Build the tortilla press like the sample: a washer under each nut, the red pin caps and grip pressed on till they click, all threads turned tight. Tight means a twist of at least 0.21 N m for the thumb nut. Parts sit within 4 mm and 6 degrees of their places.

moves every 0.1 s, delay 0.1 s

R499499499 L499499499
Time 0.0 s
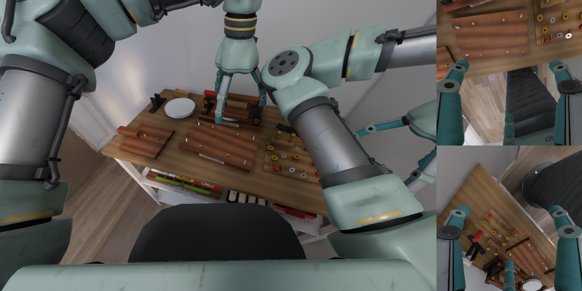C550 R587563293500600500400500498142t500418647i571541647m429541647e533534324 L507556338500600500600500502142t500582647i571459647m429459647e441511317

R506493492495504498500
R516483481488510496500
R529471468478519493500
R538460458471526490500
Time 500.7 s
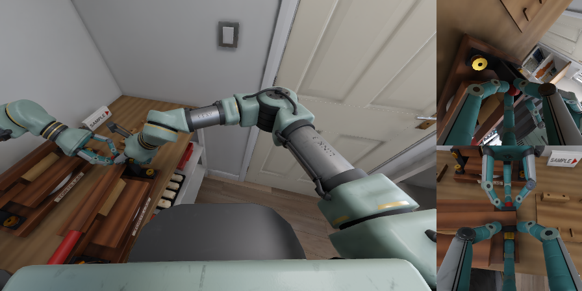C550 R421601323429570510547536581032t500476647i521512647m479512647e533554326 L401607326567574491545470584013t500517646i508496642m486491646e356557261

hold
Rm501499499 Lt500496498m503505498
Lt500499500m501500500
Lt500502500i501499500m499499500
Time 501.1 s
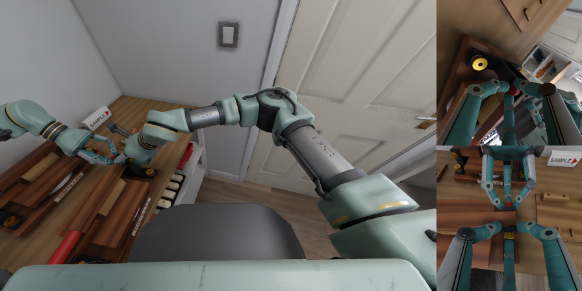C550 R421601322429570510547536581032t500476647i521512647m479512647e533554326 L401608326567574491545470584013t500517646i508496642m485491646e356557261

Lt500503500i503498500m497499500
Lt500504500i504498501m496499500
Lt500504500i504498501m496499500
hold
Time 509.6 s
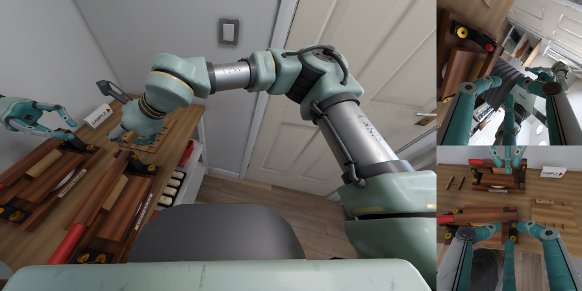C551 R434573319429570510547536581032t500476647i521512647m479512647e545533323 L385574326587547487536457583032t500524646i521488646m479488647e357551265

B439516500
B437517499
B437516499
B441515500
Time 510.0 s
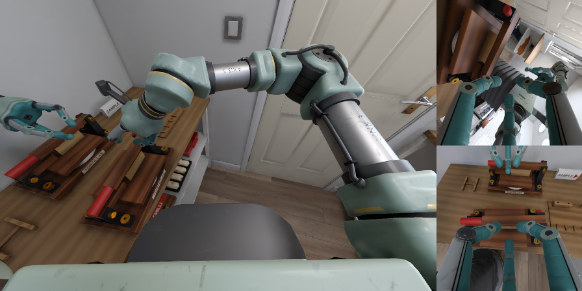C550 R434572320429570511547535581032t500476647i521512647m479512647e546533327 L385574327587547487536456582032t500524646i521488646m479488647e358551269

B447513500
B457511500
B468508500
B481505500
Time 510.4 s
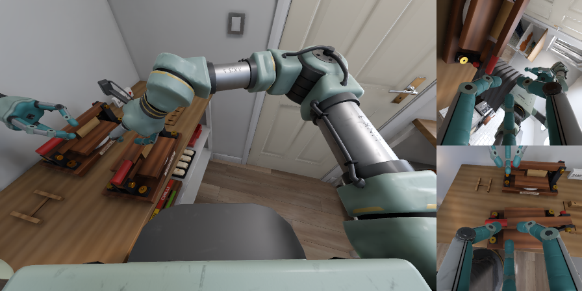C550 R435572321429570511547535581032t500476647i521512647m479512647e547534328 L386574329587547487536456582032t500524646i521488646m479488647e359551271

hold
hold
hold
hold
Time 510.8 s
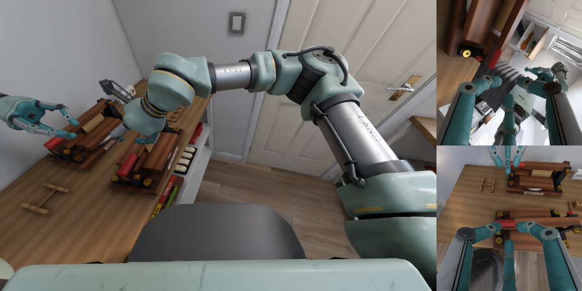C550 R435573322429570510547536581032t500476647i521512647m479512647e547534327 L386574329587547487536456582032t500524646i521488646m479488647e359551271

hold
hold
hold
hold
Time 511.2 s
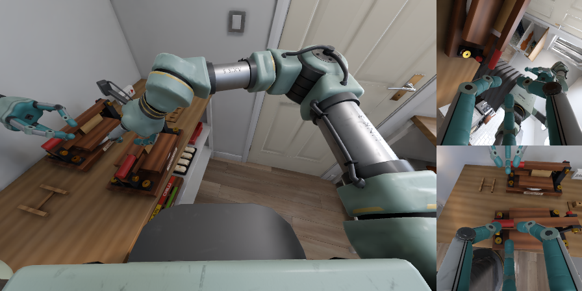C550 R434572320429570510547536581032t500476647i521512647m479512647e546533326 L385574328587547487536456582032t500524646i521488646m479488647e358551269

hold
hold
hold
hold
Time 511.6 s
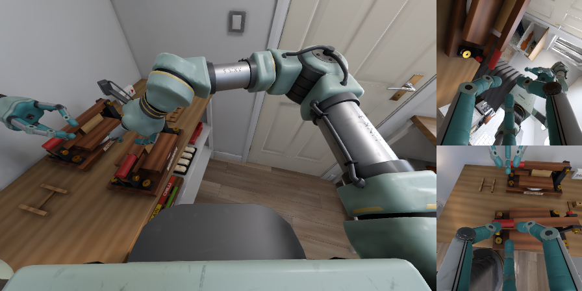C550 R435573321429570510547536581032t500476647i521512647m479512647e546533326 L385574328587547487536456582032t500524646i521488646m479488647e359551269

hold
R495515508501500506500
R490533518502500512500
R484554528502500518500
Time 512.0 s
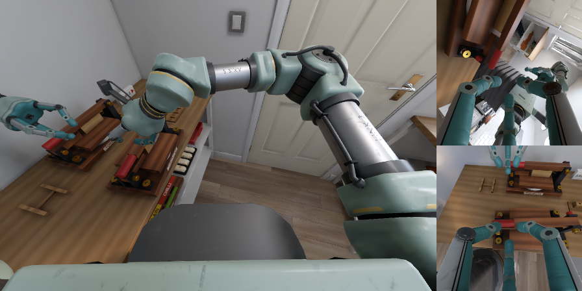C550 R434573321428569511546536581032t500476647i521512647m479512647e546534326 L385574328587547487536456582032t500524646i521488646m479488647e359551269

R482565531503500521500
R486564524502500517500
R492556513
R497536504
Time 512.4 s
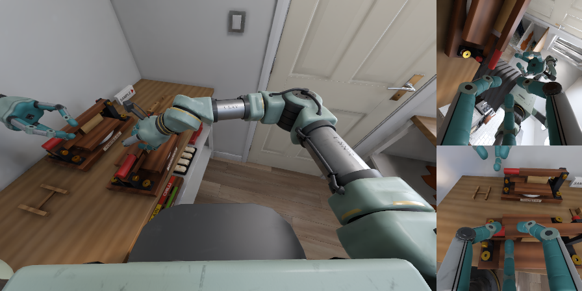C551 R428590330416554512539543582032t500476647i521512647m479512647e548559327 L385574328587547487536456582032t500524646i521488646m479488647e359551269

R500519500501500502500
hold
hold
hold
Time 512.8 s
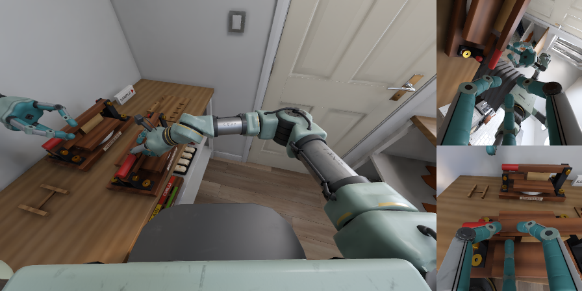C550 R427599332414550512537544582032t500476647i521512647m479512647e549569326 L385574328587547487536456582032t500524646i521488646m479488647e359551269

hold
R498498498
R494498498
R493498499
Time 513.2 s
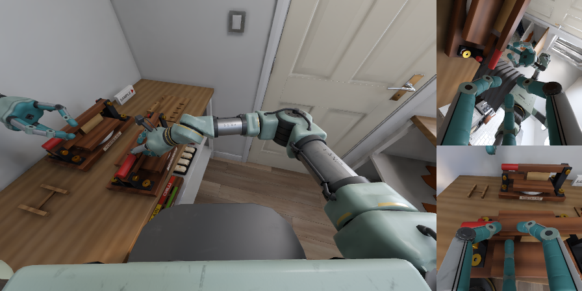C550 R427600332414550512537544582032t500476647i521512647m479512647e549569325 L385574328587547487536456582032t500524646i521488646m479488647e359551269

R493498499
R495499500
R496499499
R496499499
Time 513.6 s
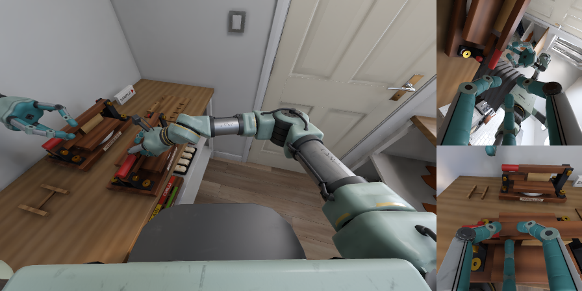C550 R425600332414550512537544582032t500476647i521512647m479512647e546569325 L385574328587547487536456582032t500524646i521488646m479488647e359551269

R496498499
hold
R500498499
R506499498
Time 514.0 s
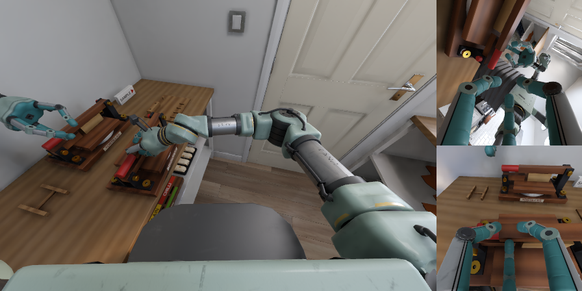C550 R423600332414550512537544582032t500476647i521512647m479512647e545569325 L385574328587547487536456582032t500524646i521488646m479488647e359551269

R512499497
R512499497
hold
hold
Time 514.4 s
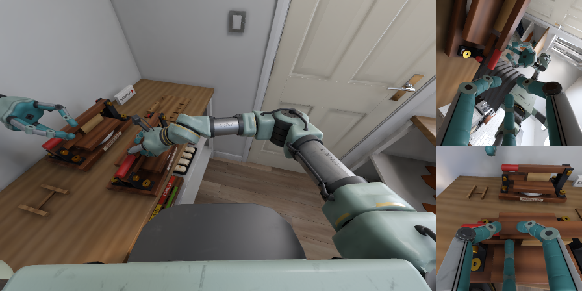C550 R425600332414550512537544582032t500476647i521512647m479512647e547569325 L385574328587547487536456582032t500524646i521488646m479488647e359551269

hold
hold
R502489498
R504478498
R510466497
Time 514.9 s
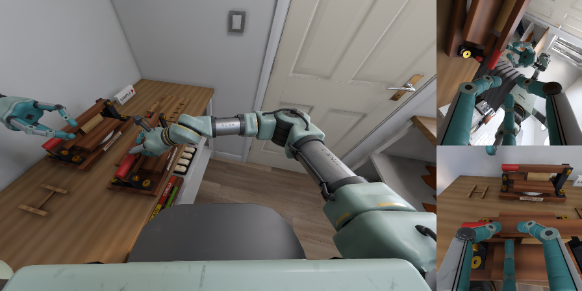C550 R426599332414550512537544582032t500476647i521512647m479512647e547569325 L385574328587547487536456582032t500524646i521488646m479488647e359551269

R516460497
R522455496
R524454495
R524457495
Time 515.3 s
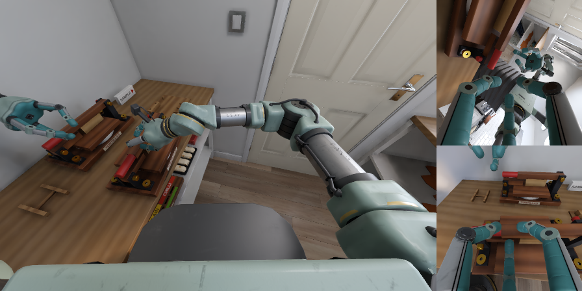C550 R430589331414550512537544582032t500476647i521512647m479512647e551562327 L385574328587547487536456582032t500524646i521488646m479488647e359551269

R521463495
R514475496
R508485497
hold
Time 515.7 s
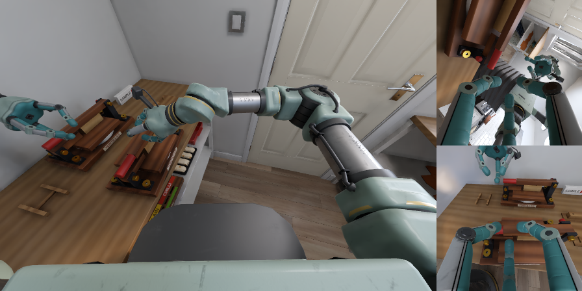C550 R436577330414550512537544582032t500476647i521512647m479512647e557553327 L385574328587547487536456582032t500524646i521488646m479488647e358551269

hold
hold
hold
R507510509503500499500
R513523521506500499500
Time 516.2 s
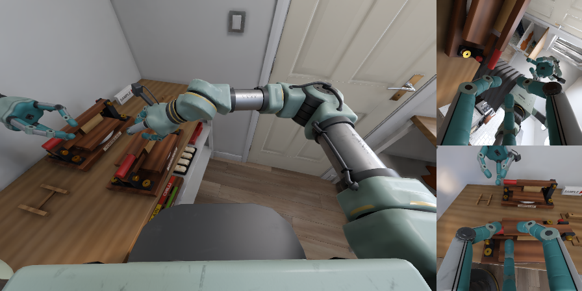C550 R437576330414550512537544582032t500476647i521512647m479512647e557552327 L385574328587547487536456582032t500524646i521488646m479488647e359551269

R520539536510500499500e516517498
R525548545512500499500e521523496
R528554550513500498500
R529556551514500498500
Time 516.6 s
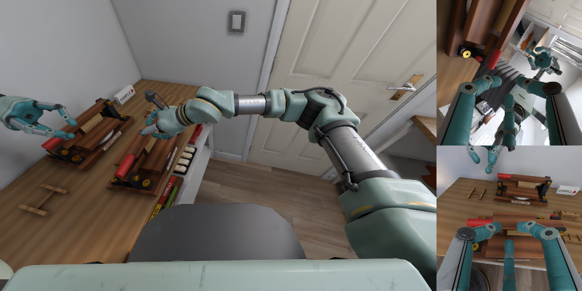C550 R441585339415550516537536585032t500476647i521512647m479512647e562556327 L385574328587547487536456582032t500524646i521488646m479488647e359551269

R527558548513500498500
R524558542512500498500
R517552529
R510545516505501499500
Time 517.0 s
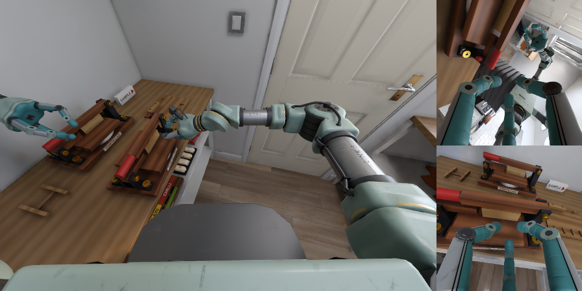C550 R449604355416549522537524590032t500476647i521512647m479512647e567565325 L385575328587547487536456582032t500524646i521488646m479488647e358551269

R505530506
hold
hold
hold
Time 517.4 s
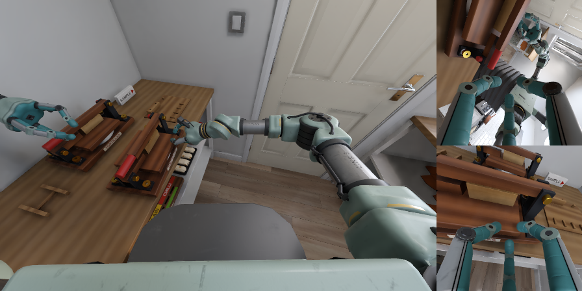C550 R451615359416548525538520590032t500476647i521512647m479512647e567572323 L385575328587547487536456582032t500524646i521488646m479488647e358551269

hold
R497498497
R494498497
R492498497
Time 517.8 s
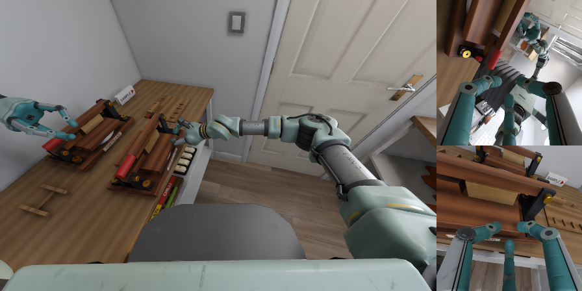C550 R451616359416548525538519590032t500476647i521512647m479512647e567572323 L385575328587547487536456582032t500524646i521488646m479488647e358551269

R493498498
R494498498
R495499498
R496499499
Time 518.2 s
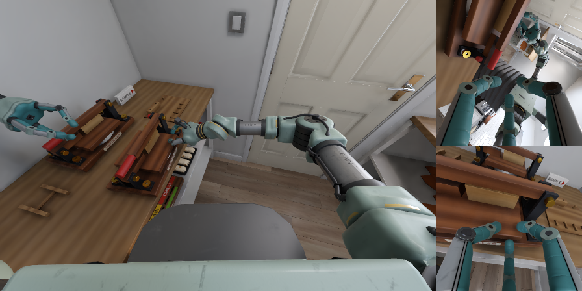C550 R448616359416549525538519590032t500476647i521512647m479512647e564573324 L385575328587547487536456582032t500524646i521488646m479488647e358551269

R496499499
hold
R499498498
R505498497
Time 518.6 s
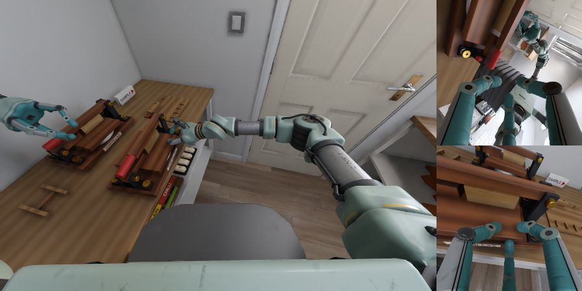C550 R447616359416549525539519590032t500476647i521512647m479512647e563573324 L385575328587547487536456582032t500524646i521488646m479488647e358551269

R510498496
R511499497
hold
hold
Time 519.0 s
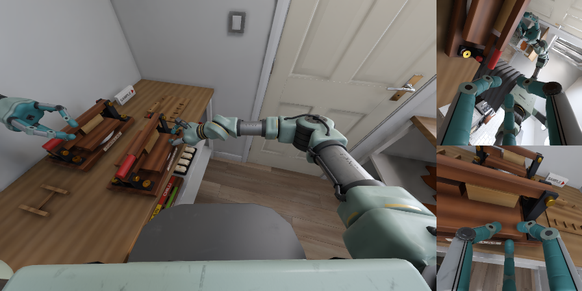C550 R449616359416549525539519590032t500476647i521512647m479512647e565573324 L385575328587547487536456582032t500524646i521488646m479488647e359551269

hold
R501498498
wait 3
R501489498
R503479497
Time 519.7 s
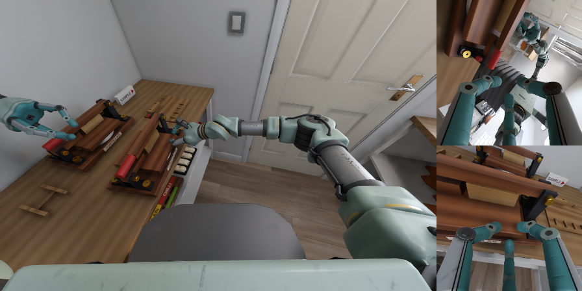C550 R450616359416548525538519590032t500476647i521512647m479512647e566573323 L385575328587547487536456582032t500524646i521488646m479488647e358551269

R509467496e510476504
R516461494e515469504
R522456492e522467502
R524455491e523467500
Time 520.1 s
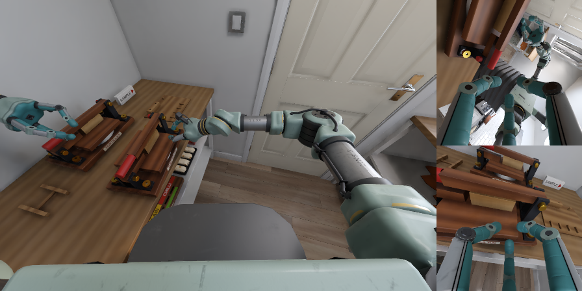C550 R452608358416548525539519590032t500476647i521512647m479512647e568568324 L385574328587547487536456582032t500524646i521488646m479488647e359551269

R523457491e524469498
R520464492e518474498
R514475494e513482498
Re507488499
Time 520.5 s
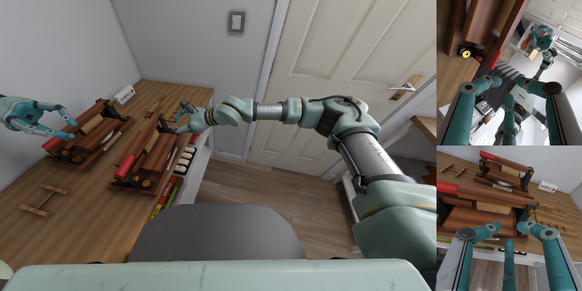C550 R458595356416548525539519590032t500476647i521512647m479512647e576558324 L385574328587547487536456582032t500524646i521488646m479488647e358551269

hold
hold
hold
hold
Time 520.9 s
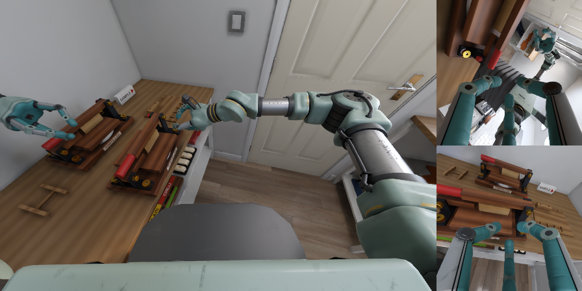C550 R460591356416549525538519590032t500476647i521512647m479512647e578555324 L385574328587547487536456582032t500524646i521488646m479488647e358551269

R493512501
R484527504500500501500
R475545507
R473555508
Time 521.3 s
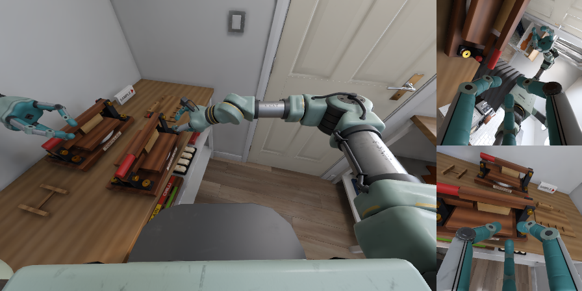C550 R457596357416548525538520590032t500476647i521512647m479512647e576557324 L385574328587547487536456582032t500524646i521488646m479488647e358551269

R479554506
R489546502500500500500
R496530500
R500515498
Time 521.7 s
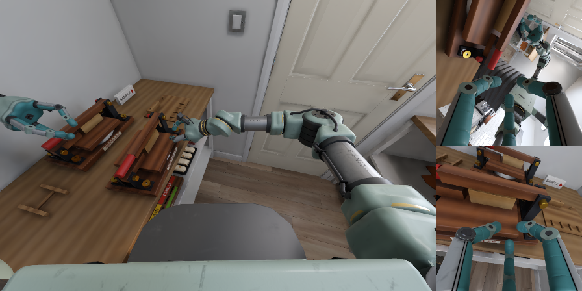C551 R451612359416548525538520590032t500476647i521512647m479512647e568569324 L385574328587547487536456582032t500524646i521488646m479488647e359551269

hold
hold
hold
R497499499
R494499499
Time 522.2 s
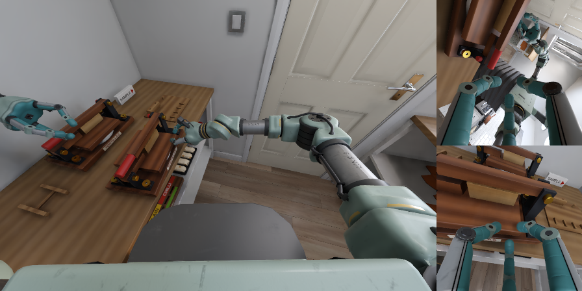C550 R451615359416548525538520590032t500476647i521512647m479512647e567572324 L385574328587547487536456582032t500524646i521488646m479488647e358551269

R493499499
R493499499
R495498499
R495498499
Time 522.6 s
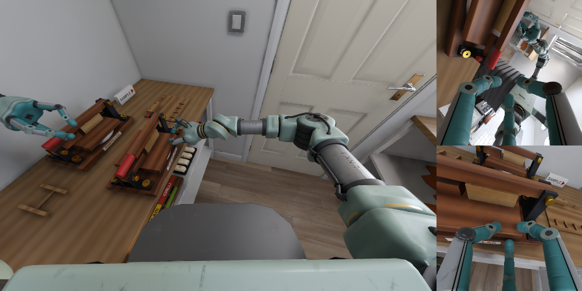C550 R449615359416548525538520590032t500476647i521512647m479512647e565572324 L385574328587547487536456582032t500524646i521488646m479488647e358551269

R496498499
R496498499
hold
R499498498
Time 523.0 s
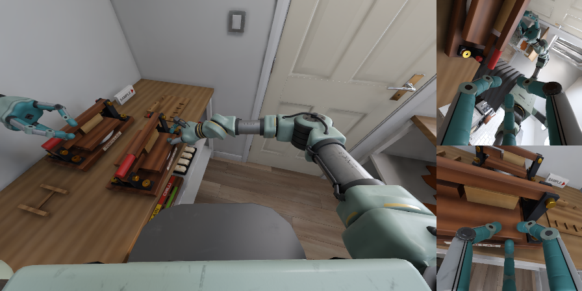C550 R447615360416548525538520590032t500476647i521512647m479512647e563572324 L385574328587547487536456582032t500524646i521488646m479488647e358551269

R505499497
R510499496
R511499496
hold
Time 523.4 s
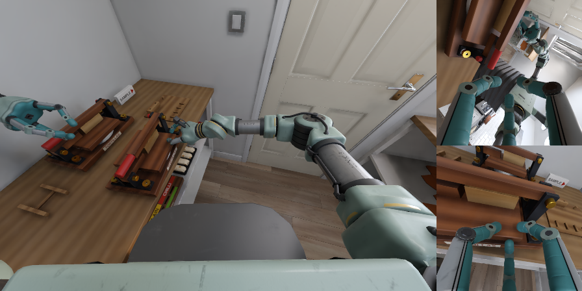C550 R448615359416548525538520590032t500476647i521512647m479512647e564572324 L385574328587547487536456582032t500524646i521488646m479488647e359551269

hold
hold
hold
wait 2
R501489498
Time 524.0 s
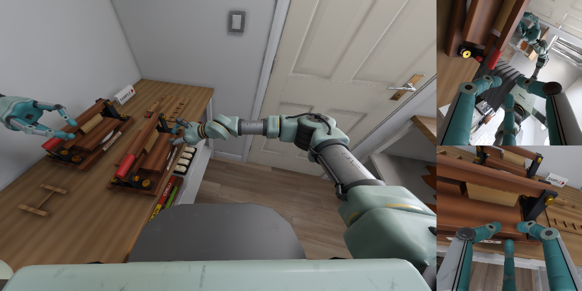C550 R450615359416548525538520590032t500476647i521512647m479512647e566572324 L385574328587547487536456582032t500524646i521488646m479488647e358551269

R503479498
R509467496
R516460494
R521456492
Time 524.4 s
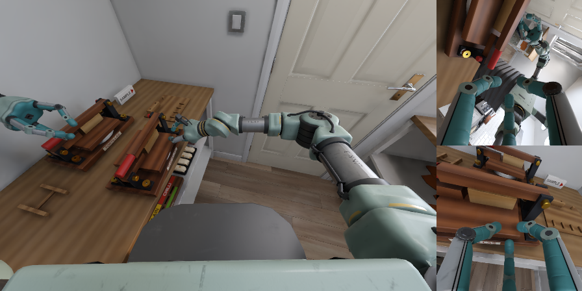C550 R450611359416548525538520590032t500476647i521512647m479512647e567569324 L385574328587547487536456582032t500524646i521488646m479488647e358551269

R524454491e524464500
R523458491
R520463492
R514476494
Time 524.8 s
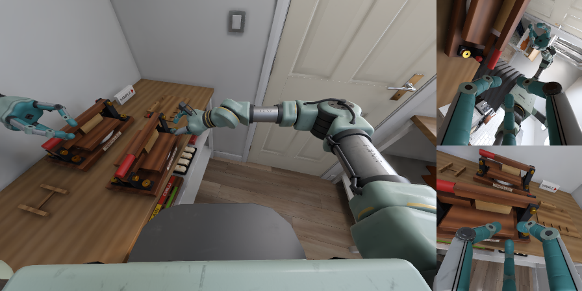C550 R457597357416548525538520590032t500476647i521512647m479512647e574560324 L385574328587547487536456582032t500524646i521488646m479488647e358551269

R508486496
hold
hold
hold
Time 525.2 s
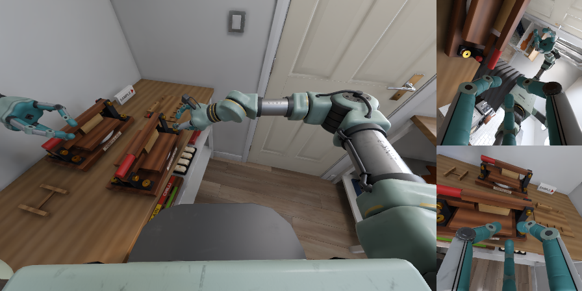C550 R460592356416548525538520590032t500476647i521512647m479512647e578555324 L385574328587547487536456582032t500524646i521488646m479488647e358551269

R492513501
R483528504501500500500
R475547507
R474557508
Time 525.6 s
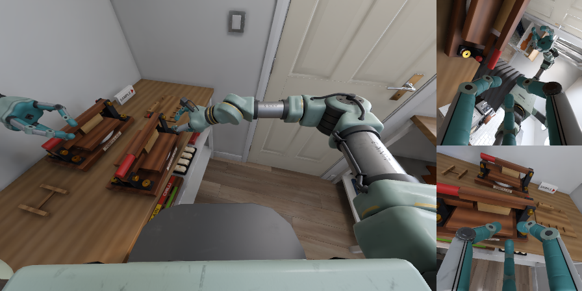C550 R457596357416548525538520590032t500476647i521512647m479512647e575557324 L385574328587547487536456582032t500524646i521488646m479488647e358551269

R480557506
R489549502
R497532500500500500500
hold
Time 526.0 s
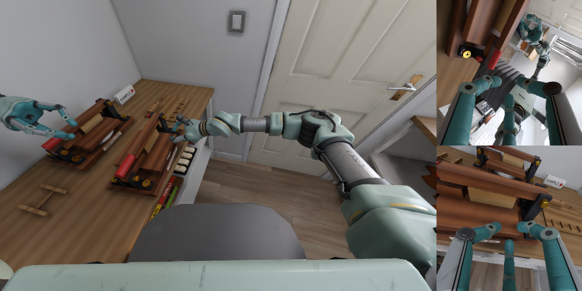C551 R451613359416548525538520590032t500476647i521512647m479512647e568570324 L385574328587547487536456582032t500524646i521488646m479488647e359551269

R501506498
hold
hold
hold
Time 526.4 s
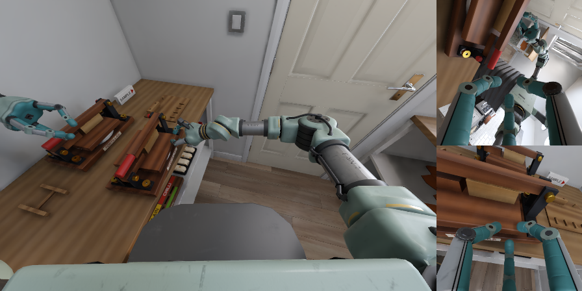C550 R451616359416548525538520591032t500476647i521512647m479512647e566573324 L385574328587547487536456582032t500524646i521488646m479488647e358551269

R501498498
hold
hold
R501497498
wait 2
R497498498
R494498498
